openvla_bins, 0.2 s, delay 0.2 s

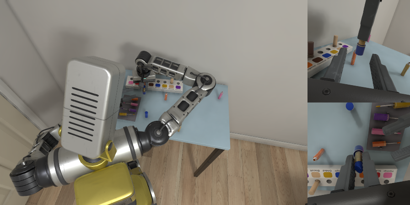R -52 -79 1034, -3 55 84, -99 9 -10, 14. L -117 -52 1046, 94 -26 21, 33 79 -51, 40. Base. Camera 999, 3 -55 -84

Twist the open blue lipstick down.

115 129 124 130 95 79 24 128 128 128 128 128 128 93 128 128 128
